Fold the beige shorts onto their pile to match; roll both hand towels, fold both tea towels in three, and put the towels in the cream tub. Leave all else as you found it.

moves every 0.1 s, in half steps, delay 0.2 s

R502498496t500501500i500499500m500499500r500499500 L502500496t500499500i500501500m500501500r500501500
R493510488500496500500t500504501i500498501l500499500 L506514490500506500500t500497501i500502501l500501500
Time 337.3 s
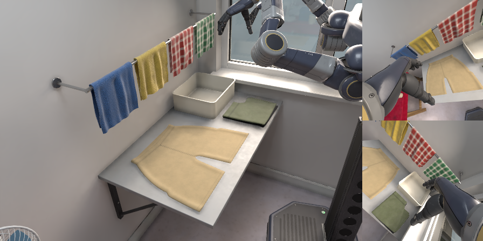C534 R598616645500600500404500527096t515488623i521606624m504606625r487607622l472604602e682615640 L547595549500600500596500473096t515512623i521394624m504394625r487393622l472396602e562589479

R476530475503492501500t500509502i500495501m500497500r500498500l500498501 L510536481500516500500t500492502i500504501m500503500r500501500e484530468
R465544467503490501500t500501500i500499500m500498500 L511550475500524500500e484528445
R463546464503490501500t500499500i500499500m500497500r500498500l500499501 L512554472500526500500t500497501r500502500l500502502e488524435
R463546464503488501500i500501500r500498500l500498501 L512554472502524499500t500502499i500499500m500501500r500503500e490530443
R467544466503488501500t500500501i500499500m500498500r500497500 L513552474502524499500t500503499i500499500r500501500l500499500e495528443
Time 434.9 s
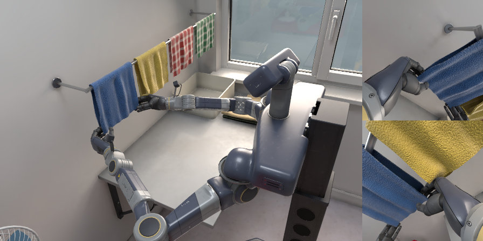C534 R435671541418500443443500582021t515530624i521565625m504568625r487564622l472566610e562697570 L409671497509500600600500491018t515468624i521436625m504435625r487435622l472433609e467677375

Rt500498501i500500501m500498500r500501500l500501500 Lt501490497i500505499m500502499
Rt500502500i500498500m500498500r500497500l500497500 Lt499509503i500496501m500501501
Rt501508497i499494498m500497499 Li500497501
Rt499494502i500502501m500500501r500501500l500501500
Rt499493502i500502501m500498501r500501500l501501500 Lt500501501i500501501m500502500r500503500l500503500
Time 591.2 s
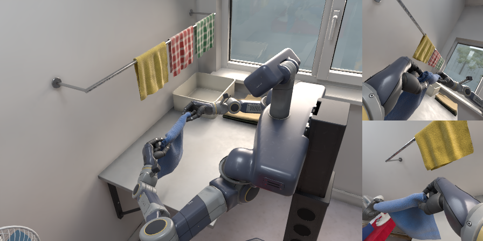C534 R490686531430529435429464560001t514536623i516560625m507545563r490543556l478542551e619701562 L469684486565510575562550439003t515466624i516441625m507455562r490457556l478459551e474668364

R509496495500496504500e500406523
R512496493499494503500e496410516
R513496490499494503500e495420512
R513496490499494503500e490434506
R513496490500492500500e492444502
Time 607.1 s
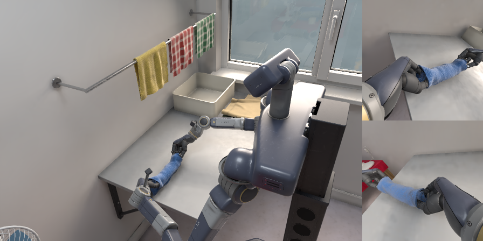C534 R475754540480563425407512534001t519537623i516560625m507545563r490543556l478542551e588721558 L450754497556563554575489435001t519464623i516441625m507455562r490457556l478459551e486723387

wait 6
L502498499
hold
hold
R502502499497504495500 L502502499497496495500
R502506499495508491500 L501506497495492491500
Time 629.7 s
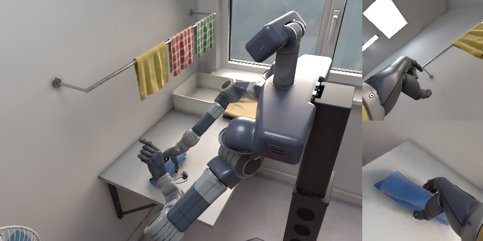C534 R465760528493599488413500550059t515509624i521582625m504583625r488583622l472585610e547671563 L445684478422484560479598498040t514491624i515416625m506456574r490460566l479461559e475679380

Rt500505500i500496500m500497500r500493500l500495500
Rt500510499i500493499m500496499r500494500l500495500
Rt500511499i500493499m500496499l500497500
R502498499t500510499i500493500m500495500r500496500l500496500
R502496499t500508499i500494500m500495500r500495500l500496500
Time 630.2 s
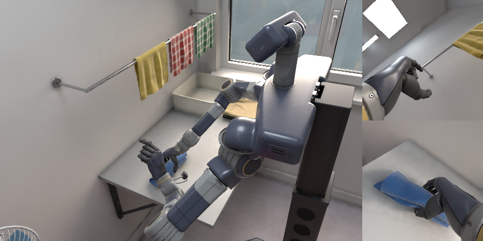C534 R465760528493599488413500550046t515517624i521577625m504578625r488575622l473577609e547671563 L445684478422484560479598498040t514491624i515416625m506456574r490460566l479461559e475679380

Rt500507499i500494500m500495500r500495500l500495500
Rt501507499i500494499m500495499r500495500l500495500
Rt501507499i500495499m500495499r500496500l500496500
Ri500495499r500496500l500497500
Rt500506499m500497500l500497500
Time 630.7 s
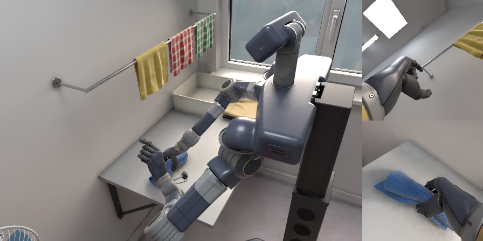C534 R465759528493599488413500550029t515526623i521569625m504571625r488569622l473571609e547671563 L445684478422484560479598498040t514491624i515416625m506456574r490460566l479461559e475679380

Rt500506499i500495500m500497500r500497500
Rm500497500l500498500
R503486501501500502500t500506499i500495499r500497499l500498500
R504464500t500507499i500495499m500496500r500496499l500498500
R506450499502500503500i500495499l500498500
R509446499i500495499m500496499r500497500l500498500
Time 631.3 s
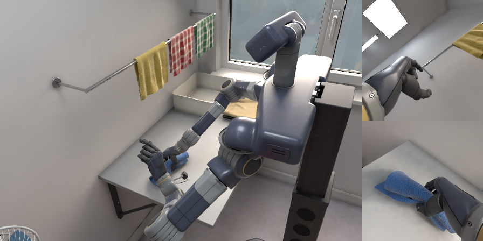C534 R465758529493599488413500550023t516529623i521566625m504568625r488565622l473566609e547670563 L445684478422484560479598498040t514491624i515416625m506456574r490460566l479461559e475679380

R509444499501500502500t500508498i500494499r500497500l500498500
R510442501502500503500m500497499r500497500
R513440502502500503500l500499500
R514438501502500503500l500499500
R518436503503500505500t500507498r500498499e518472515
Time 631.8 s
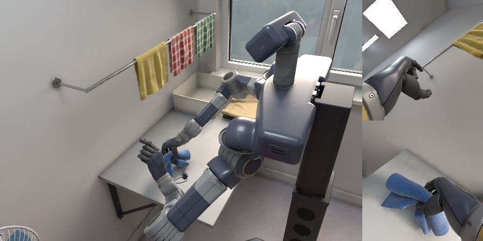C534 R467743529490599490413497550020t516529623i521564625m504565625r487562622l473563609e550662568 L445684478422484560479598498040t514491624i515416625m506456574r490460566l479461559e475679380

R522434506503500505500t500506499i500496499e527470519
R524432509503500505500t500505499i500497499m500498500
R528432512503500505500r500498500
R532430511503500505500t499504500i500498500l500499500
R536428514505500504500t499503500
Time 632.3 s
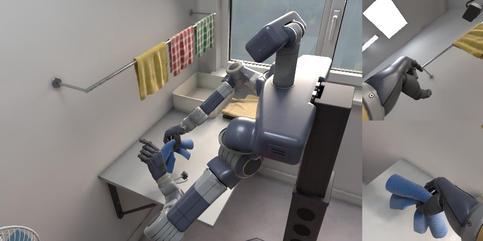C534 R471725530486599492414491550021t516529624i521564625m504564625r487561622l473562609e556652573 L445684478422484560479598498040t514491624i515416625m506456574r490460566l479461559e475679380

R537426516503500505500t499502500i500498500r500498499
R540424516503500505500r500497499l500499500
R542422517502500503500
R543422519502500503500t499503499l500499500
R532446511502498503500t499502499
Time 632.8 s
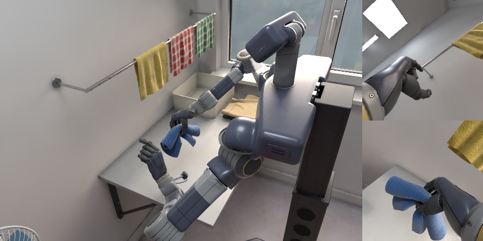C534 R481705535480598496415485550022t516527625i521564625m504564625r487560622l473561609e568639577 L445684478422484560479598498040t514491624i515416625m506456574r490460566l479461559e475679380

R514478504m500499500
hold
hold
Rt499503500i500499500
hold
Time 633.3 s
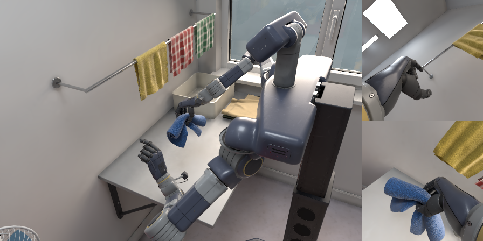C534 R487693538478598497415483549023t516526624i521564625m504564625r487559621l472560609e578630578 L446684478422484560479598498040t514491624i515416625m506456574r490460566l479461559e475679380

hold
hold
hold
hold
hold
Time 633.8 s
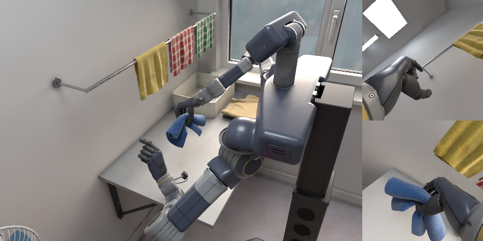C534 R487694538478598497415483549023t516526625i521564626m504564625r487559621l472560609e578630578 L446684478422484560479598498040t514491624i515416625m506456574r490460566l479461559e475679380

hold
hold
hold
hold
hold
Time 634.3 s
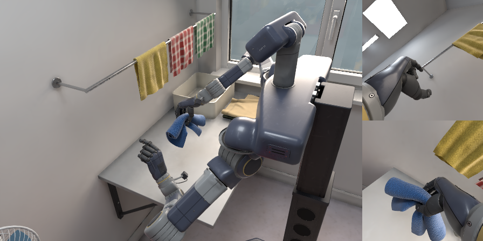C534 R487694538478598497415483549023t516526625i521564626m504564625r487559621l472560609e578630578 L445684478422484560479598498040t514491624i515416625m506456574r490460566l479461559e475679380

hold
hold
hold
Re497508499
Re502524503
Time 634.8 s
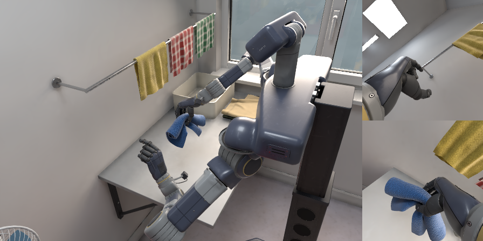C534 R487694538478598497415483549023t516526625i521564626m504564625r487559621l472560609e578630578 L445684478422484560479598498040t514491624i515416625m506456574r490460566l479461559e475679380

Re505532504
hold
hold
hold
hold
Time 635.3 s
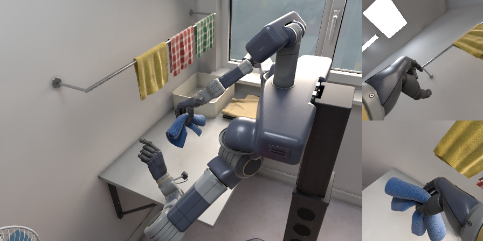C534 R487694538478598497415483549023t516526625i521564626m504564625r487559621l472560609e579634578 L446684478422484560479598498040t514491624i515416625m506456574r490460566l479461559e475679380

B500497500
B501491500
B503484500
B504476500
B505468500
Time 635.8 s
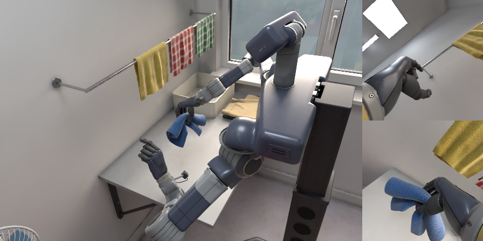C534 R488693539479598497415483549023t516526625i521564626m504564625r487559621l472560609e580634580 L446684479422484560479598498040t514491624i515416625m506456574r490460566l479461559e476679381

B506461499
B507455499
B508450499
B509445500
B509441500
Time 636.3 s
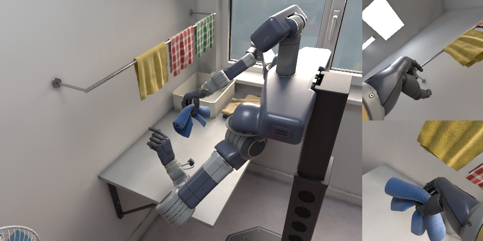C534 R495694560479598497415483549023t516526625i521564626m504564625r487559621l472560609e587634598 L454684500422484560479598498040t514491624i515416625m506456574r490460566l479461559e482679399

B510437499
B510435499
B511433499
B511433499
B511433500
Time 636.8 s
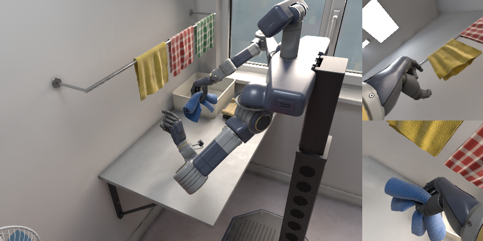C534 R508694593478598497415483549023t516526625i521564626m504564625r487559621l472560609e599634630 L466684533422484561479598498040t514491624i515416625m506456574r490460566l479461559e494679431

B510434500
B510436499
B509440499
B509444499
B508448499
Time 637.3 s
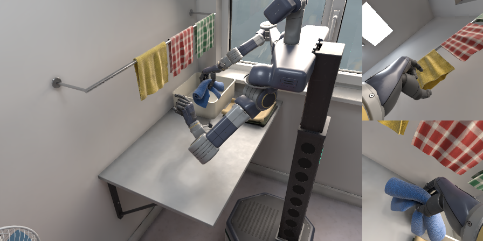C534 R522694628478598497415483550023t516526625i521564626m504564625r487559621l472560609e613634665 L480684569422484561479598498040t514491624i515416625m506456574r490460566l479461559e507679467

B507453500
B506460500
B506466500
B505473500
B503481500
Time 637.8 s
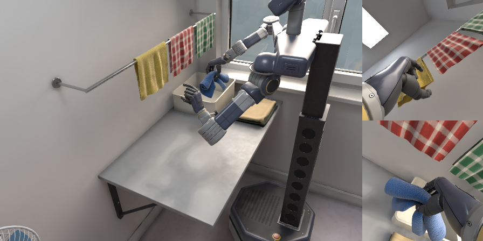C534 R532694653478598497415483550023t516526625i521564626m504564625r487559621l472560609e623634691 L490684594422484561479598498040t514491624i515416625m506456574r490460566l479461559e517679493

B501489499
hold
hold
hold
hold
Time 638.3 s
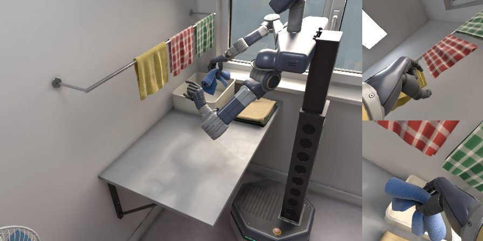C534 R534694660478598497415483550023t516526625i521564626m504564625r487559621l472560609e626634700 L492684601422484561479598498040t514491624i515416625m506456574r490460566l479461559e521679502

hold
hold
hold
hold
hold
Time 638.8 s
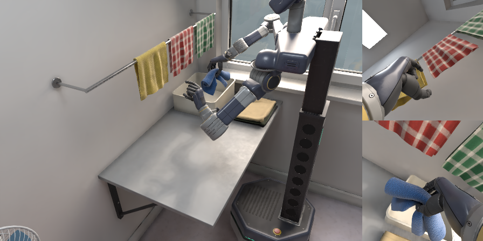C534 R534694660478598497415483550023t516526625i521564626m504564625r487559621l472560609e626634699 L492684601422484561479598498040t514491624i515416625m506456574r490460566l479461559e520679502

hold
R501500506
R498508536502496499500
R494518566503492498500
R491524572503490498500
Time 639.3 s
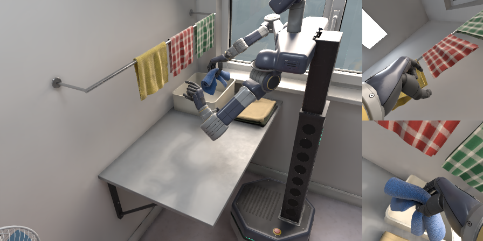C534 R534694661479598497415483549023t516526625i521564626m504564625r487559621l473560609e627634699 L492684600422484561479598498040t514491624i515416625m506456574r490460566l479461559e520679502

R489528569502488496500
R485532557502488496500
R479534547503490498500
R474540538504492500500
R472546532504494500500
